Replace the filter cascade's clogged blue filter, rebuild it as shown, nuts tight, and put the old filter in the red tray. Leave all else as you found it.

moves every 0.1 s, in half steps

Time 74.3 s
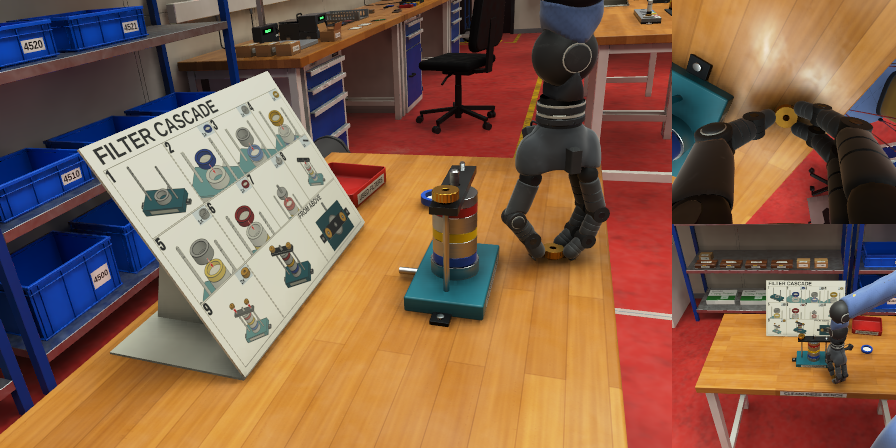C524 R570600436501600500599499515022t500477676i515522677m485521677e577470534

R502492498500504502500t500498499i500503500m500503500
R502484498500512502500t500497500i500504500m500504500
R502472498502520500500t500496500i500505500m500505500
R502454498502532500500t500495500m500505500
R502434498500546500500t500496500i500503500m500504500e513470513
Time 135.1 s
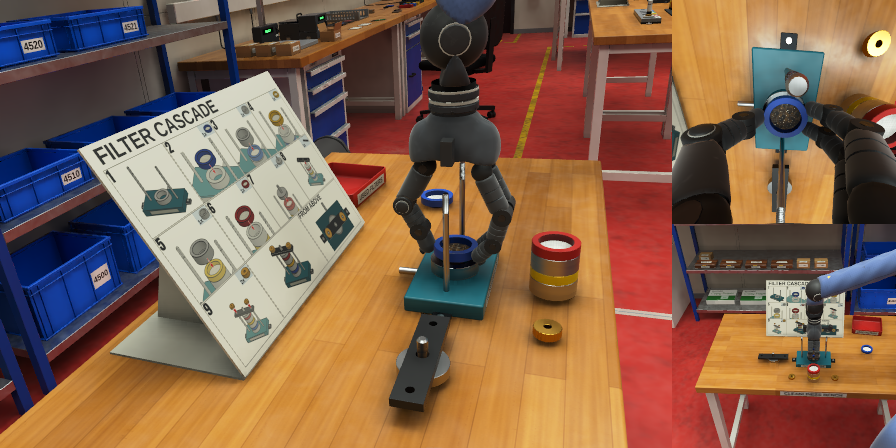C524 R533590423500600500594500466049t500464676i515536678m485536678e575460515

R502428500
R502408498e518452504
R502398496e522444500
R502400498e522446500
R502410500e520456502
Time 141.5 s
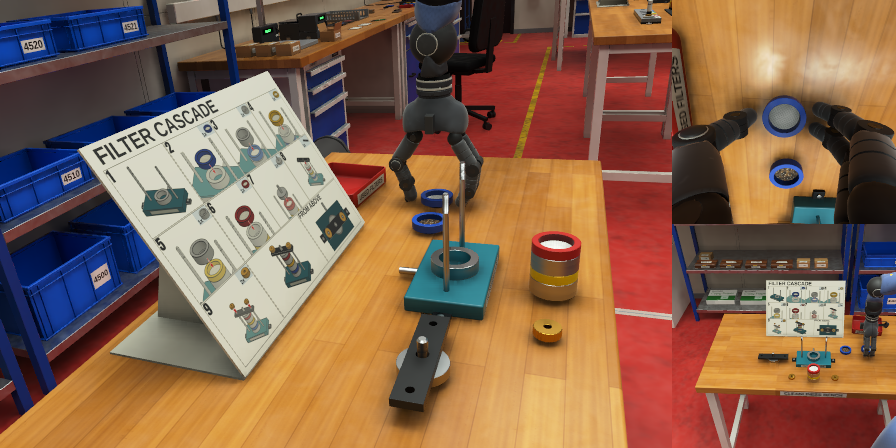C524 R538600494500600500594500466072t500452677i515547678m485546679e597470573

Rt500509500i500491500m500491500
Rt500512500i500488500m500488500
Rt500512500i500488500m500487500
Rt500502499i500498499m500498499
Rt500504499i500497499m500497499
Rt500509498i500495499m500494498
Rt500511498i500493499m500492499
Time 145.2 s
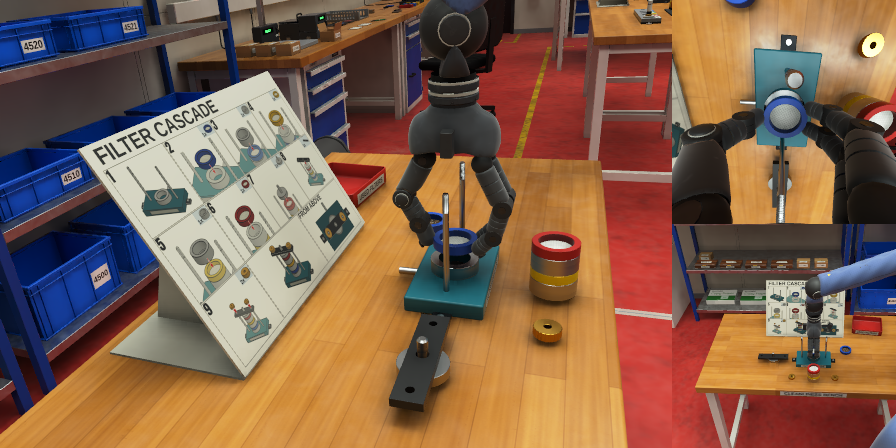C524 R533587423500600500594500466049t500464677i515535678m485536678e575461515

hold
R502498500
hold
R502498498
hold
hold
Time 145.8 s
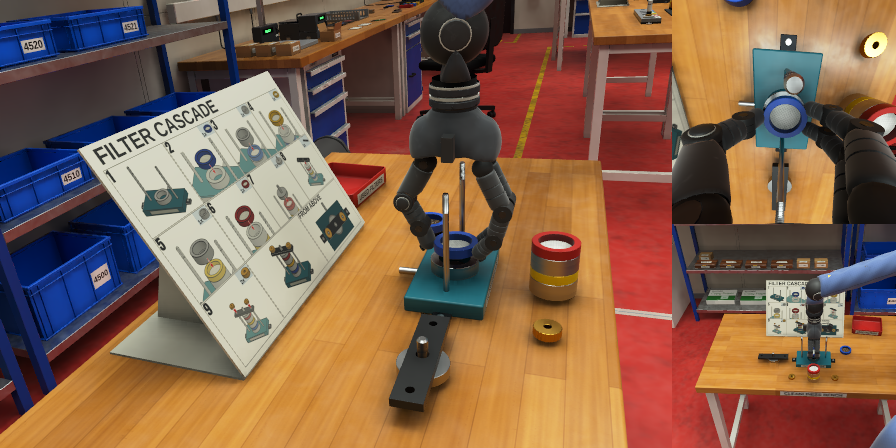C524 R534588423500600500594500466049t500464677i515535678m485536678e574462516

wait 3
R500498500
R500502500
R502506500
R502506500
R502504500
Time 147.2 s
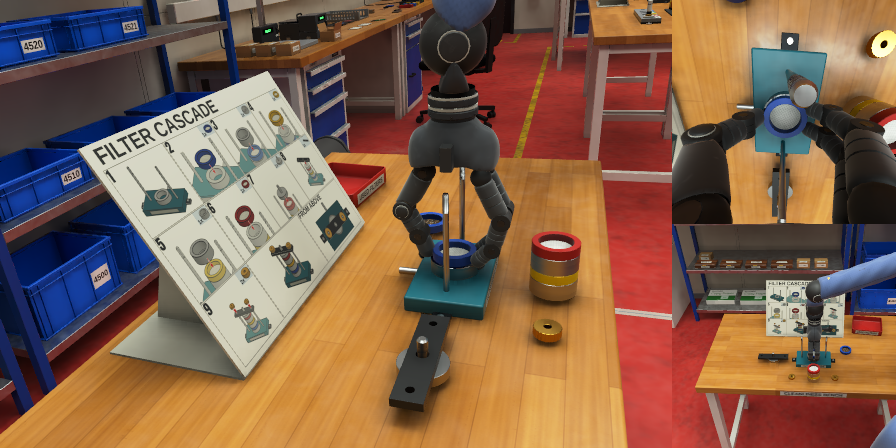C524 R533591424500600500594500466049t500464677i515535678m485536678e574464516

R502500498
hold
Rt500505499i500496499m500496499
R502498498500496500500t500499500i500499500m500499500
Rt500498500i500501500m500501500
R502498498500502500500t500497500i500503500m500503500
R502490498t500497500i500504500m500504500
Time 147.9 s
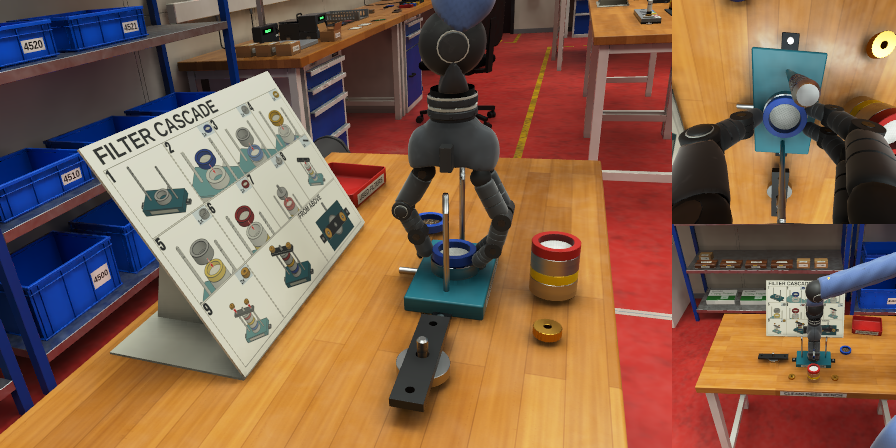C524 R533591424500600500594500466055t500461677i515537678m485538678e574464516

R502480498t500493500i500508500m500508500
R502464498t500492500i500508500m500508500e506480501
R502448498e510470503
R508440497
R519448494i500502500
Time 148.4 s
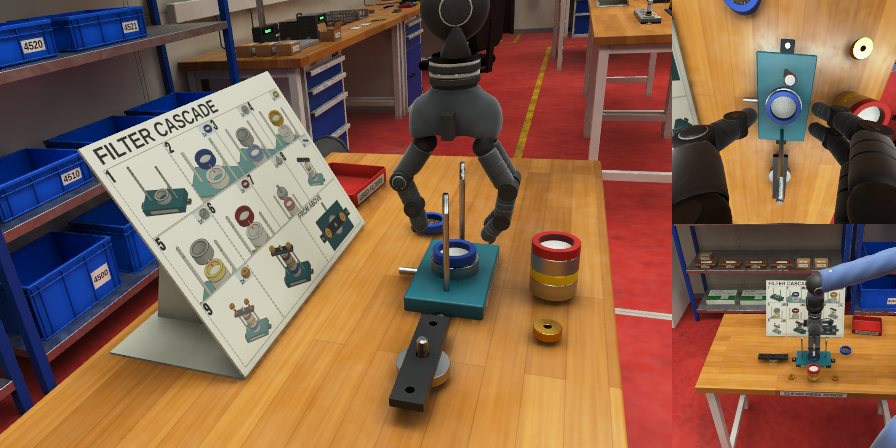C524 R534580424500600500594500466071t500453677i515545678m485546678e576458517

R534462485
R555480478500500500500
R569492473
R576498470e499498490
R574498470e499496488
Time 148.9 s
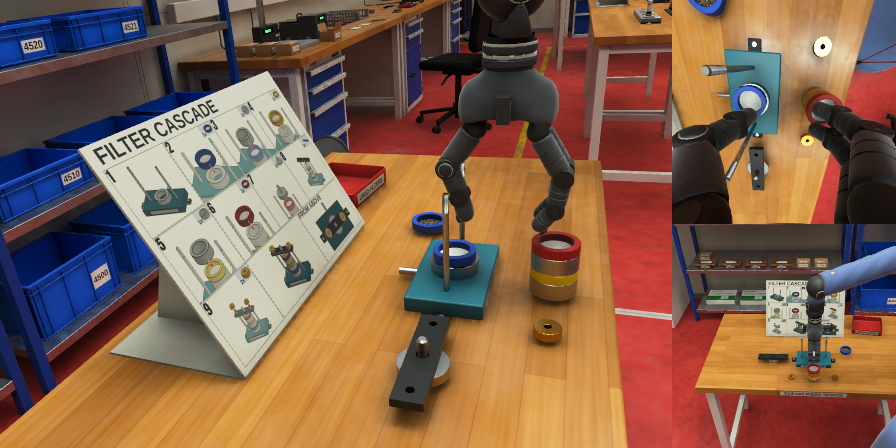C524 R550577417499600500594501466071t500452677i515546678m485546678e577454516

R567498475e497500490
R554498480e497504492
R544498483e497504492
R534498485
R523498490
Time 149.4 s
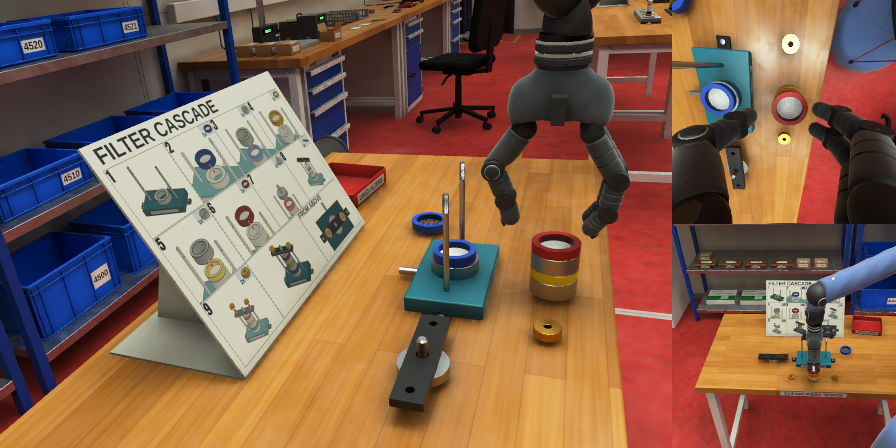C524 R561577413499600500594501466071t500452677i515546678m485546678e577454514

R515500495
R508498497
hold
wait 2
R502508498
R502522498
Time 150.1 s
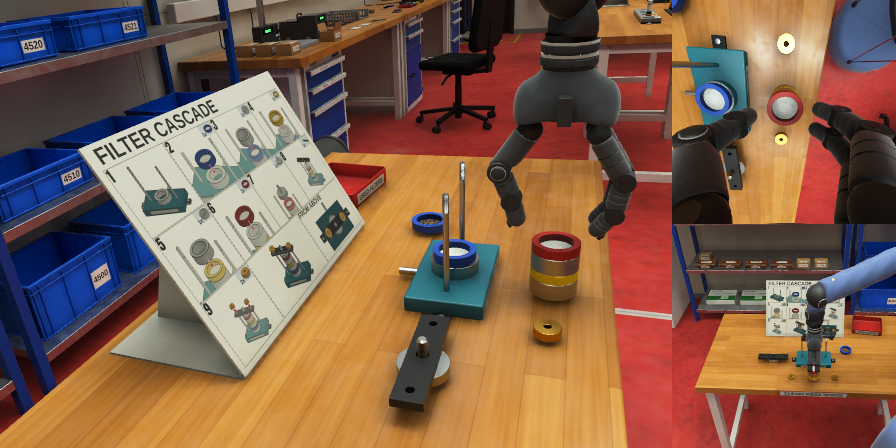C524 R563578413500600500594500466071t500452677i515546678m485546678e577454513

R502540498
R502554498
R504560498e487538491
R504556496
R504544498
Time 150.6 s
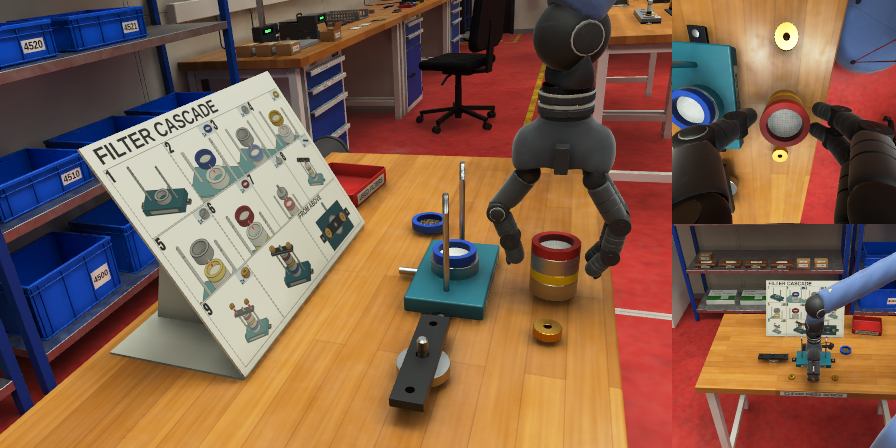C524 R563592412500600500594500466071t500452677i515546678m485546678e573463511

R504536498
R502524498
R502514498
R502506498
hold
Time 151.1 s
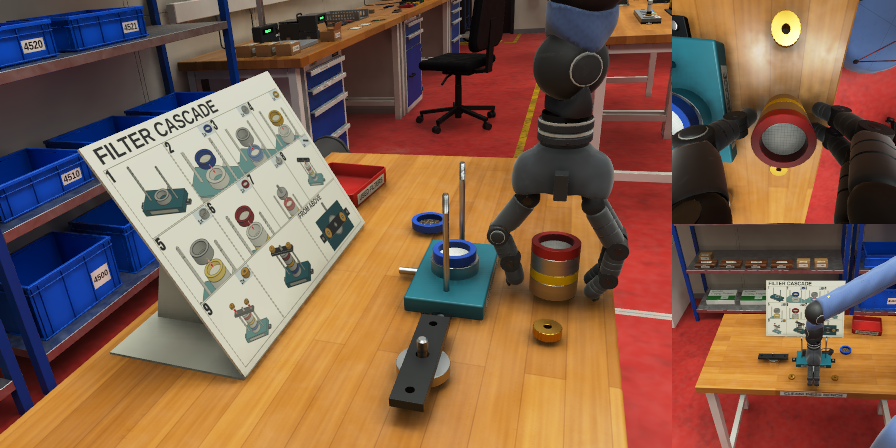C524 R563599412500600500594500466071t500452677i515546678m485546678e572467510

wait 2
Rt500509500i500492500m500492500
Rt500512500i500488500m500488500
Rt500512500i500488500m500488500
Rt500501500i500500501m500499500
Rt500502499i500501500m500500499
Rt500508497i500496498m500496498
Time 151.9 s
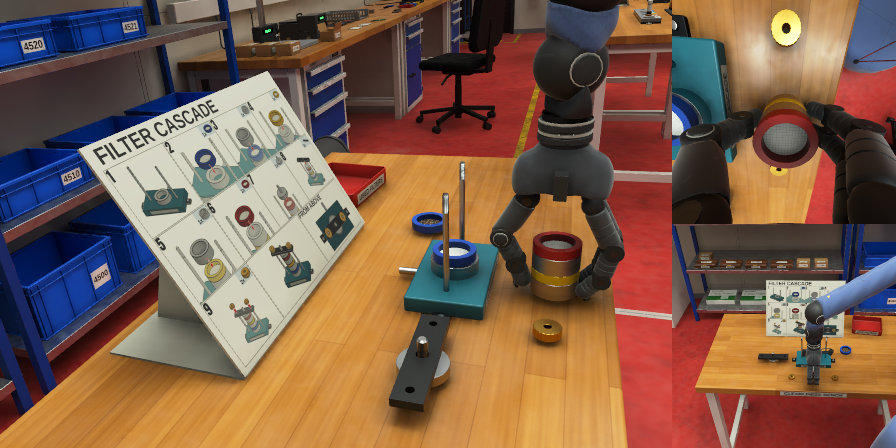C524 R563599412500600500594500466053t500461677i515538678m485537678e572467510

Rt500515496i500490497m500490498
hold
R502490498t500516496i500489498m500489498
R502478498m500489498
R502460498i500488498m500488498
R502440498e511464507
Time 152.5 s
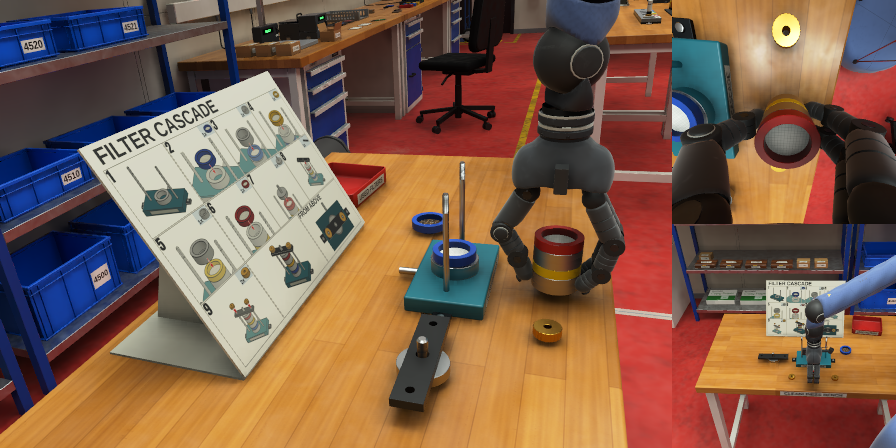C524 R563595412500600500594500466049t500465676i515536678m485535678e573466511

R498428500e513460509
R492430503e513464511
R475450509e509478511
R454474515e505492511
R437490522e503500514
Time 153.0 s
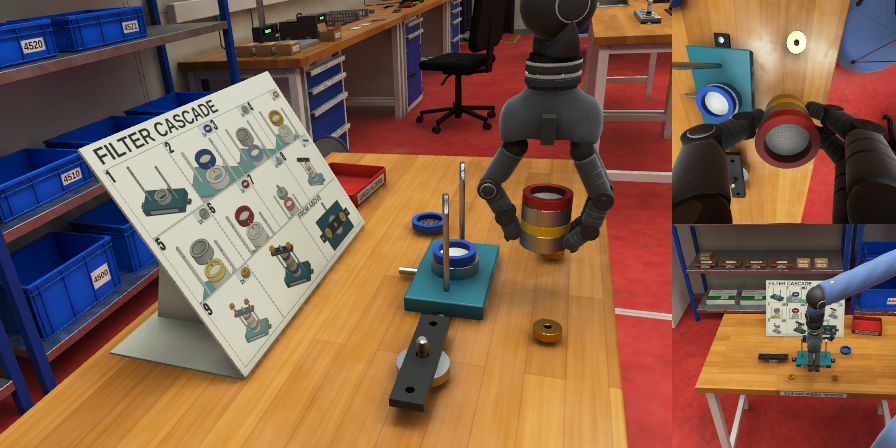C524 R557582414500600500594500466049t500464676i515536678m485535678e576457514

R427498526500502500500e501506512
R427500528e499510510
R435500525e497512506
R446500520e498508504
R458500516
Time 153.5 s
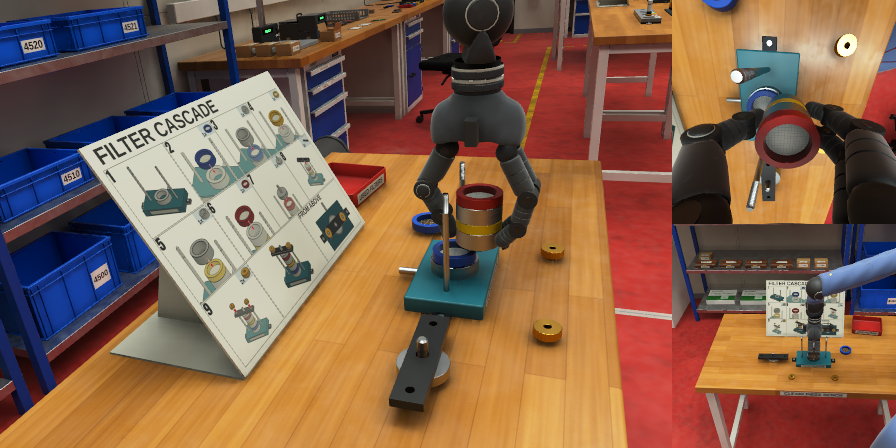C524 R539584421501600500594499465049t500464676i515536678m485535678e576459516

R471498511
R481496506
R492494503
R498494500
R500494500
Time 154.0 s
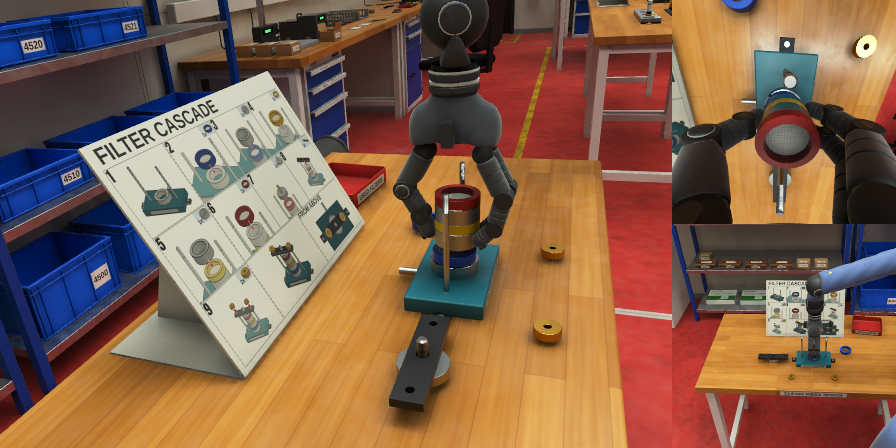C524 R534584423500600500594500465049t500464676i515536678m485535678e575459517

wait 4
R502494498
hold
hold
R502496498
R500498496
R498500496
R500500498
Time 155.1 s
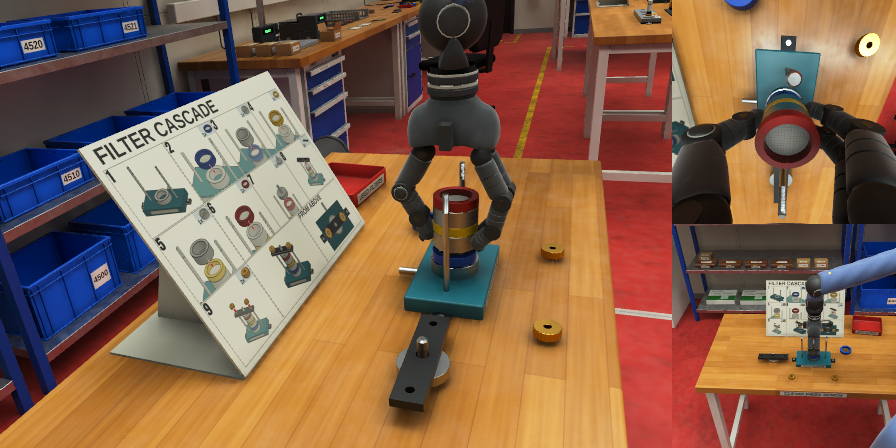C524 R533585423500600500594500465049t500464676i515536678m485535678e575460516

R502502500
R502502500
R502502498
R502502498
R502500498
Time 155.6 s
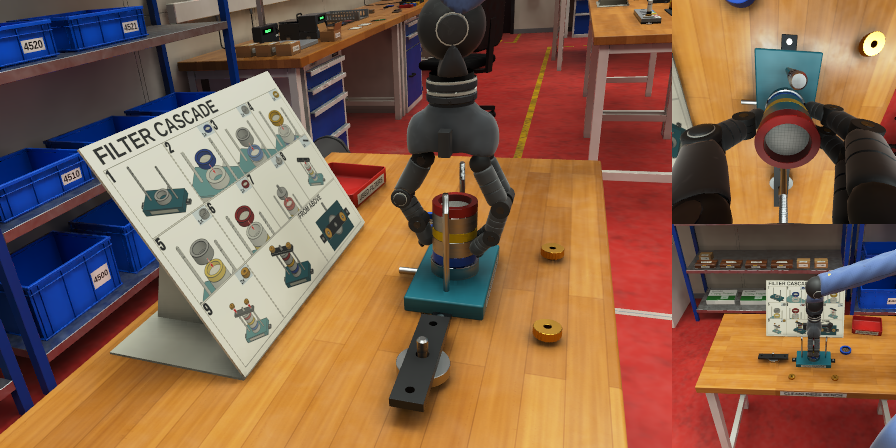C524 R533587423500600500594500465049t500464676i515536678m485535678e575461516

hold
hold
R502494498
hold
hold
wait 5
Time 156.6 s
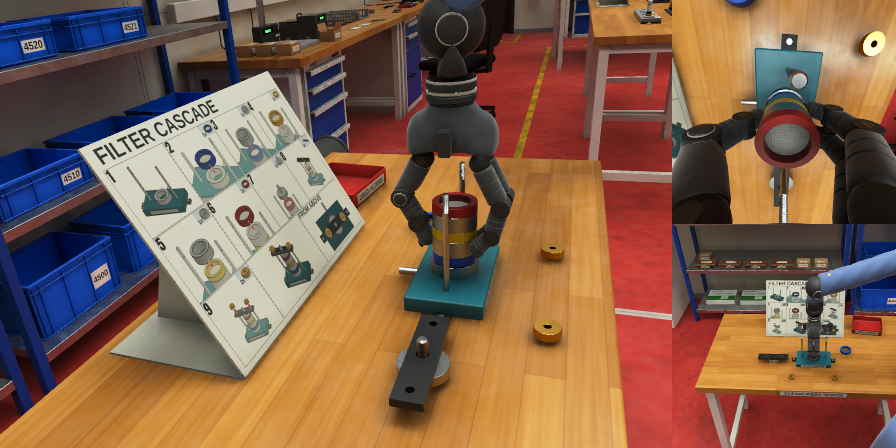C524 R533587423500600500594500465049t500464676i515536678m485535678e575461516

R502498498500498500500t500510498i500492499m500491498
R504500498500496500500t500503500i500498500m500497500
Rt500499500i500501500m500501500
R502496498502502502500t500498500i500502500m500503500
R502486498t500497500i500504500m500504500
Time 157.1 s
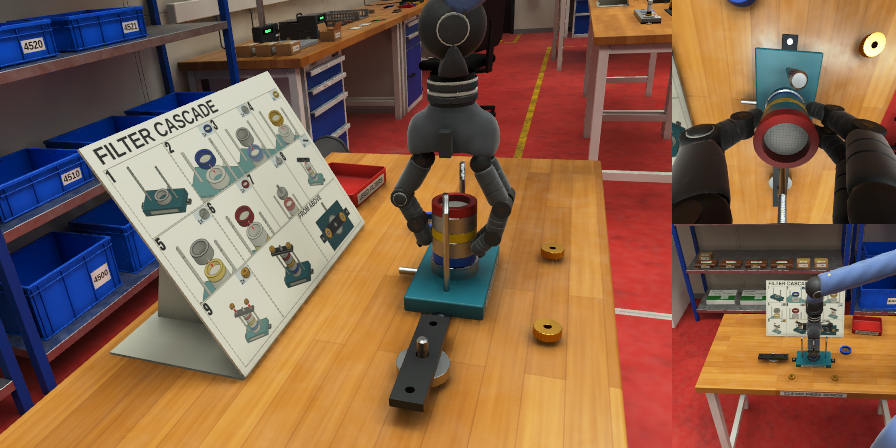C524 R533587423500600500594500466053t500462676i515538678m485537678e575461516

R502472498500502500500t500496500i500505500m500505500
R502452500t500491500i500508500m500509500
R502438498
R501432490
R498440484e508468481
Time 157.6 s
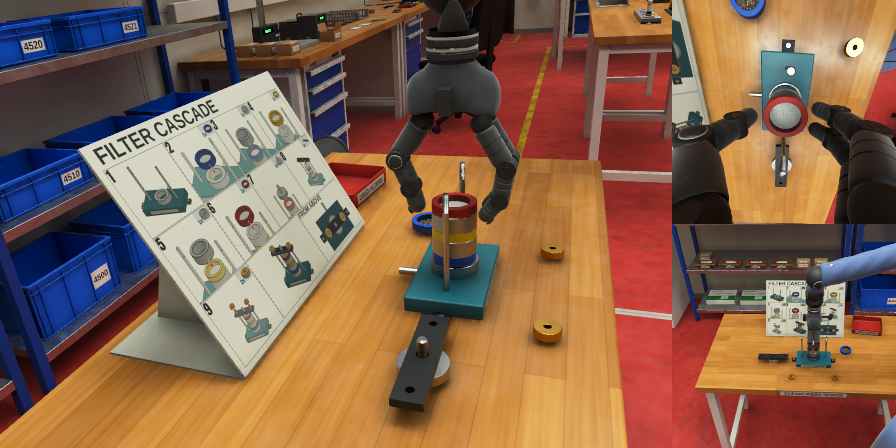C524 R533575423500600500594500465070t500453676i515546678m485546678e577455517

R489462467
R483484448
R479510429
R472524419
R471530410
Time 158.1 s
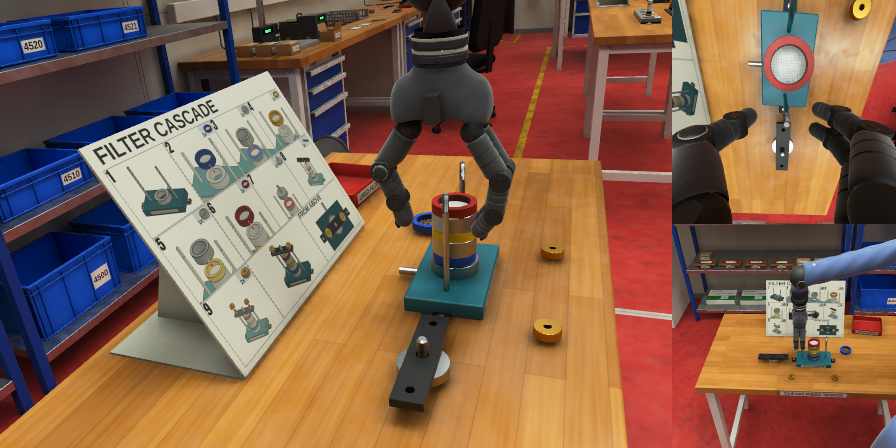C524 R527573406501600500594499465071t500453676i515546678m485546678e575455501

R472530407e487530396
R473530409e491532398
R475526417
R477524431
R480520442
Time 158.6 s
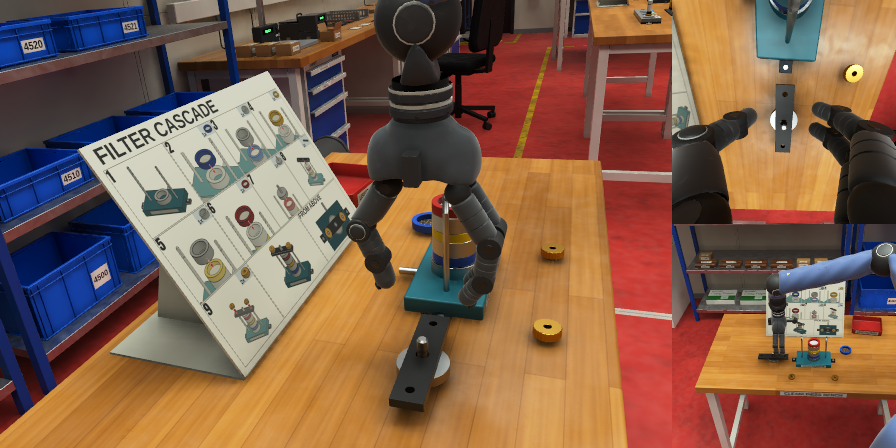C524 R520581386501600500594499465071t500452676i515546678m485546678e573463476

R485516452
R490510461
R493506471
R498504482500498502500
R499500492
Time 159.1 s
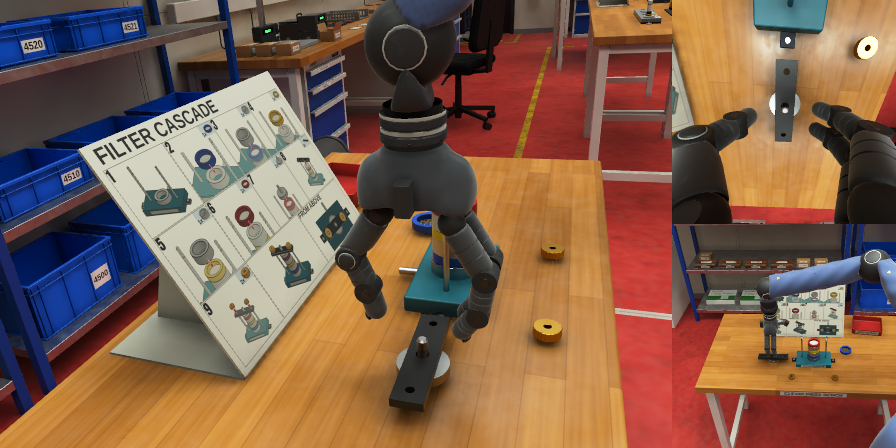C524 R516584377500600500594500466071t500452676i515546678m485546678e573467466

hold
R502498498
hold
R504500498
R504510498
R502522498
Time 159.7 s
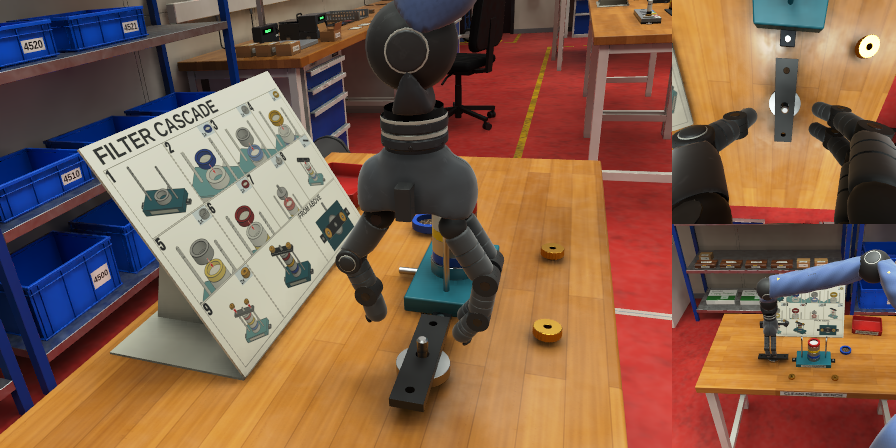C524 R516585376500600500594500466071t500452676i515546678m485546678e573468465

R500538498500498500500
R502548498
R504550498500498500500
R504540498
R502526498e499518488
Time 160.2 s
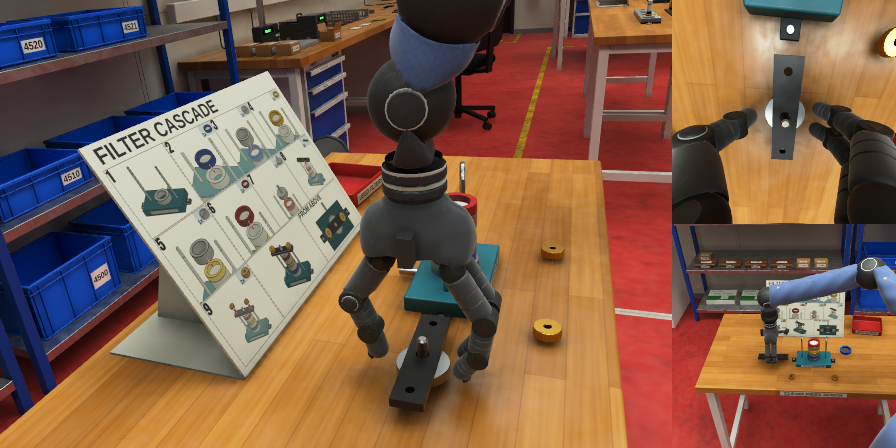C524 R516597376501600500594499467071t500452676i515546678m485546678e572475464

R502516498
R502504498500498502500
hold
R502498500
hold
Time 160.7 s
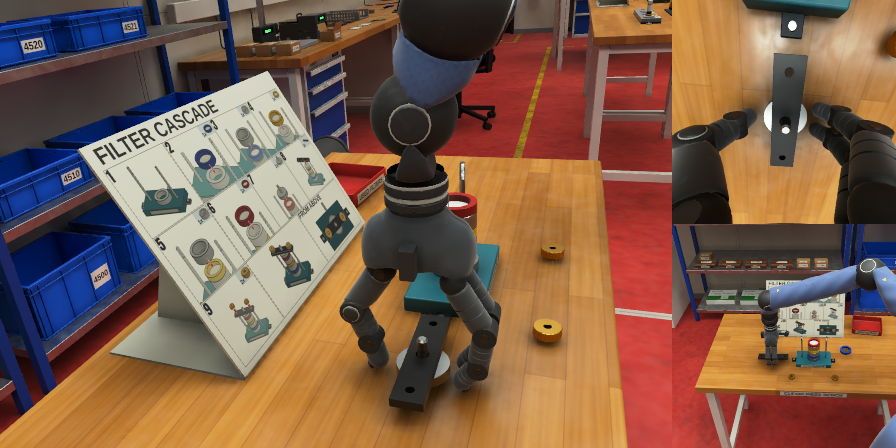C524 R516600376500600500595500468071t500452676i515546678m485546678e572476464

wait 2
Rt500508500i500492500m500492500
Rt500512500i500488500m500488500
Rt500512500i500488500m500488500
Rt500501500i500499500m500499500
Rt500504499i500497499m500498499
Rt500509498i500493499m500494499
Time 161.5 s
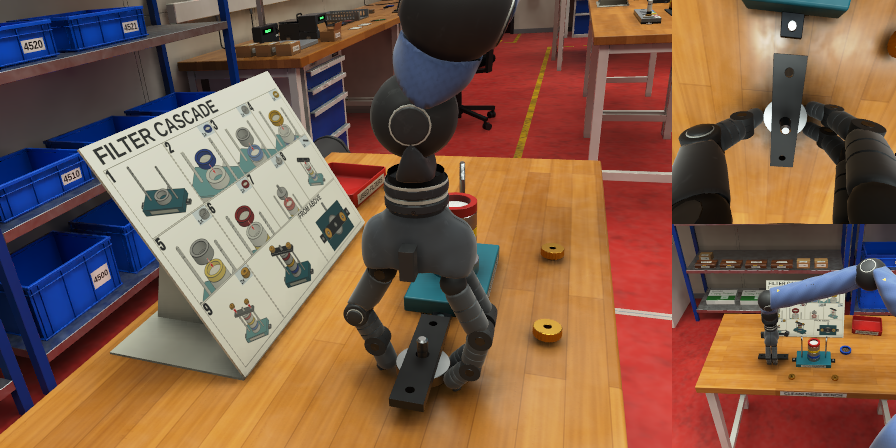C524 R516600376500600500595500468052t500462676i515537678m485537678e572476464

Rt500514497i500489498m500490498
hold
R502490498t500514497i500489498m500490498
R502478498
R502456498i500488498
R502434498m500489498
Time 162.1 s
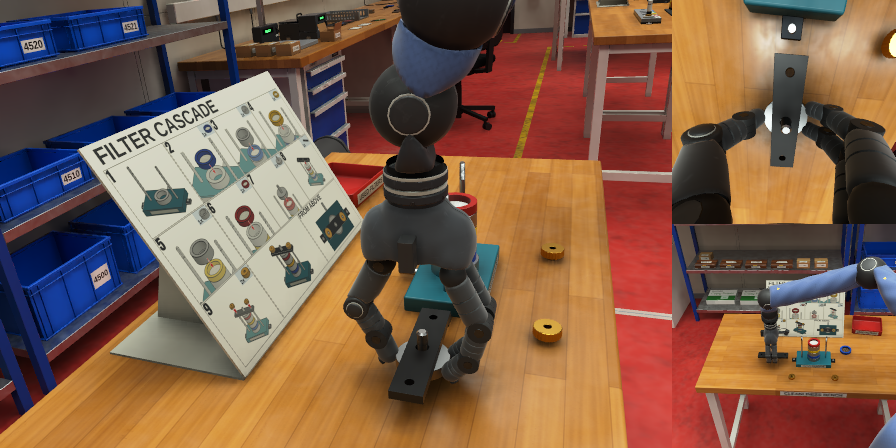C524 R516596376500600500595500468049t500464676i515536678m485535678e572473465

R502410498
R502394498
R502388500
R504388502e517444492
R508398515e517442506
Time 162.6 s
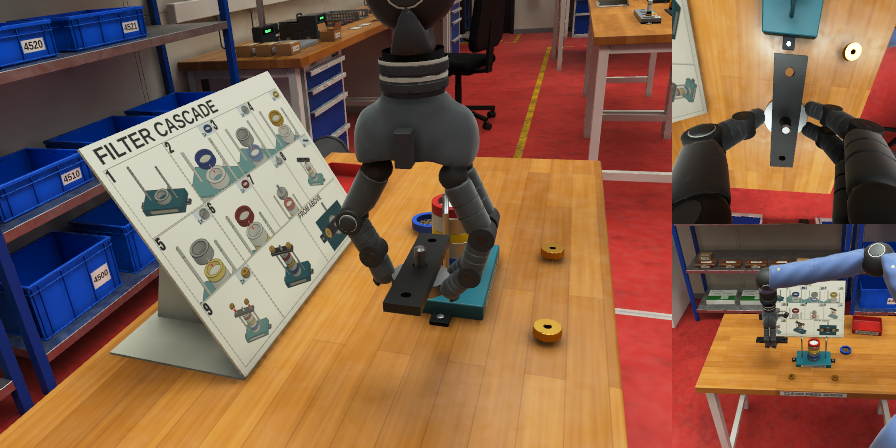C524 R516573376499600500595500468049t500464676i515536678m485535678e576458467

R514414536e520432524
R524442563500502498500e517436552
R533466584500502498500e508458579
R538486599e501478601
R539496603500502498500e501488605
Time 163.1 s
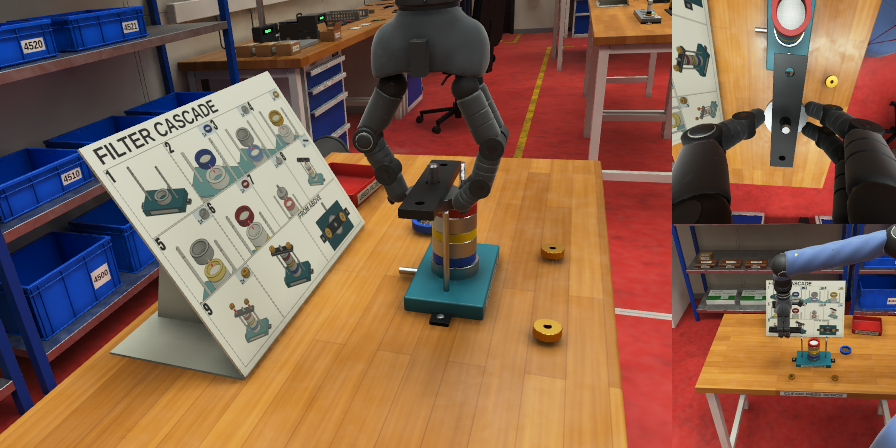C524 R523557394499600500594501467049t500464676i515536678m485535678e579443486

R540496599
R539498593
R536498582502502498500
R529498569
R523506553
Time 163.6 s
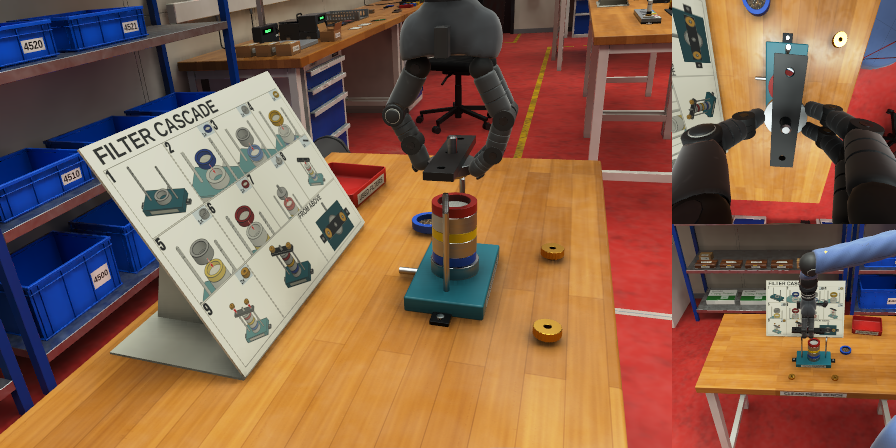C524 R532557418500600500594500465049t500464676i515536678m485535678e582441511

R515520532
R508526515e495516512
R504518504e496510502
R504506500
R504500498
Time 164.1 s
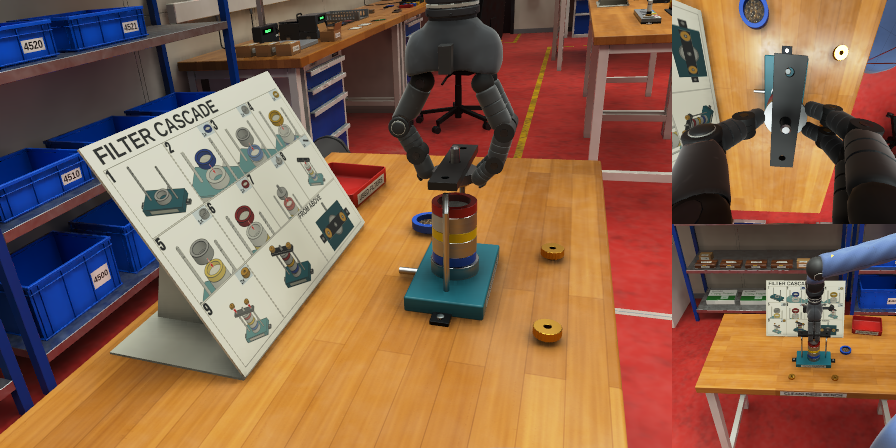C524 R533563423500600500594500465049t500464676i515536678m485535678e582443516

hold
R502496498
hold
R502496498
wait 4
R502496498
R500498498
R500502498500498500500
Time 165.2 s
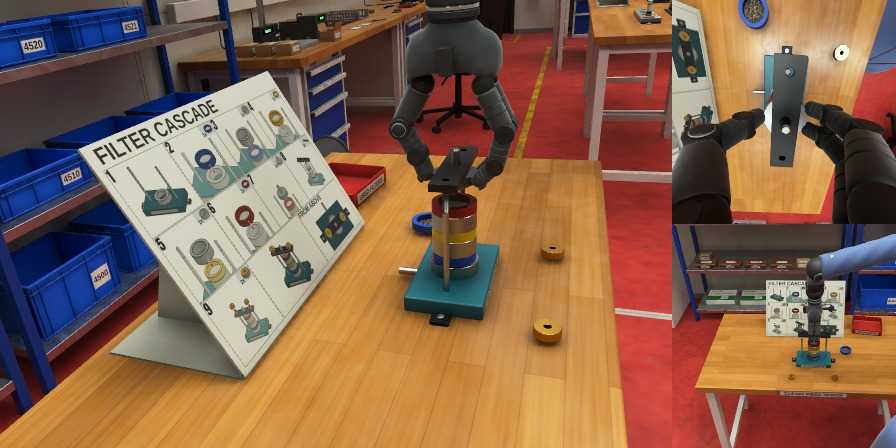C524 R533564423500600500594500465049t500464676i515536678m485535678e581444516

R502506498
R502506498
R502506498
R502506496
R502506496
